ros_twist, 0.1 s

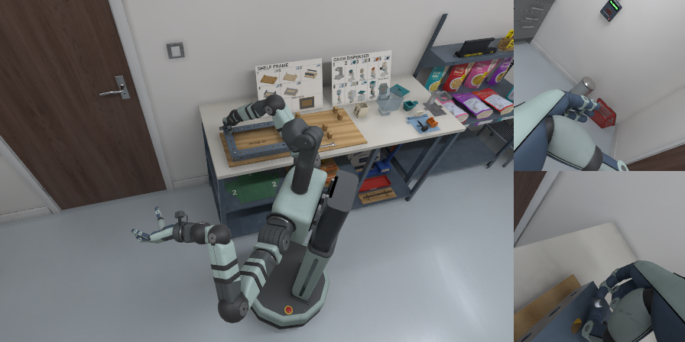R 562 -385 880, 0 0 -100, 76 -66 0, 4, tips 12 27 89, 16 49 90, 5 37 53, -8 36 47. L 462 397 1182, 93 -38 -4, -34 -88 34, 81, tips 13 10 103, 18 -89 104, 3 -89 105, -11 -90 102. Base. Camera -39 751 2081, 22 -60 -77, -92 -39 4

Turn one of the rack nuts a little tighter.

right_twist: {linear: {x: 0.003, y: 0.001, z: 0.008}, angular: {x: 0.00, y: 0.00, z: 0.00}}
right_gripper: {position: 0.006}
right_thumb: {thumb_x: -0.009, thumb_y: -0.011, thumb_z: -0.004}
right_index: {index_x: 0.001, index_y: 0.010, index_z: -0.004}
right_middle: {middle_x: 0.000, middle_y: 0.000, middle_z: 0.000}
right_ring: {ring_x: 0.000, ring_y: 0.000, ring_z: 0.000}
left_twist: {linear: {x: 0.000, y: 0.000, z: 0.000}, angular: {x: 0.00, y: 0.00, z: 0.00}}
left_gripper: {position: 0.081}
left_thumb: {thumb_x: 0.000, thumb_y: 0.000, thumb_z: 0.000}
left_index: {index_x: 0.000, index_y: 0.000, index_z: 0.000}
left_middle: {middle_x: 0.000, middle_y: 0.000, middle_z: 0.000}
left_ring: {ring_x: 0.000, ring_y: 0.000, ring_z: 0.000}
cmd_vel: {linear: {x: 0.000, y: 0.000}, angular: {z: 0.00}}
